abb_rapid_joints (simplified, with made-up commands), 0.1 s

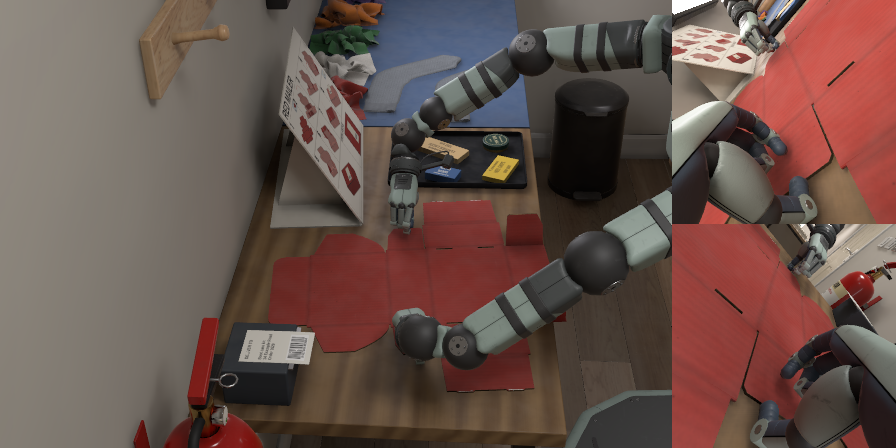R joints 82 28 52 47 -1 -54 -105, 590 -159 4, 0 26 -97, 17 95 25, 14, tips 14 19 92, 15 56 91, 5 36 63, -8 34 55. L joints 77 24 33 30 -44 -58 -70, 588 184 5, 0 -26 -97, -17 95 -26, 14, tips 14 -20 93, 14 -56 91, 5 -37 63, -9 -34 55. Torso joints 715. Base. Camera 634 1405 1105, 5 -82 -57, -100 -3 -5
T_ROB_R: MoveAbsJ [81.5,28.2,51.9,47.5,-1.2,-53.7,-105.2], v10, fine, tool0;
T_ROB_R: g_MoveTo 14.2;
T_ROB_R: Set_thumb [13.7,19.4,92.3];
T_ROB_R: Set_index [14.6,55.9,91.3];
T_ROB_R: Set_middle [5.1,36.5,62.5];
T_ROB_R: Set_ring [-8.4,34.2,55.3];
T_ROB_L: MoveAbsJ [76.5,23.8,33.2,30.1,-43.5,-58.1,-70.2], v10, fine, tool0;
T_ROB_L: g_MoveTo 13.5;
T_ROB_L: Set_thumb [13.6,-19.9,92.5];
T_ROB_L: Set_index [14.4,-55.5,91.4];
T_ROB_L: Set_middle [5.4,-36.5,62.6];
T_ROB_L: Set_ring [-8.5,-33.9,55.5];
Set_torso [714.6];
Set_base [0.0,0.0,0.0];

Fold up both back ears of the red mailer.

T_ROB_R: MoveAbsJ [76.8,28.7,57.9,42.9,-4.8,-59.1,-104.2], v300, fine, tool0;
T_ROB_R: g_MoveTo 0.0;
T_ROB_R: Set_thumb [14.7,24.4,90.3];
T_ROB_R: Set_index [14.5,55.7,91.4];
T_ROB_R: Set_middle [4.8,36.5,62.8];
T_ROB_R: Set_ring [-8.4,34.1,55.2];
T_ROB_L: MoveAbsJ [70.1,24.0,48.9,24.1,-38.5,-67.6,-76.3], v800, fine, tool0;
T_ROB_L: g_MoveTo 10.9;
T_ROB_L: Set_thumb [14.6,-22.9,90.5];
T_ROB_L: Set_index [14.0,-55.8,91.3];
T_ROB_L: Set_middle [5.3,-36.5,62.2];
T_ROB_L: Set_ring [-8.0,-33.9,55.5];
Set_base [0.2,0.0,0.0];
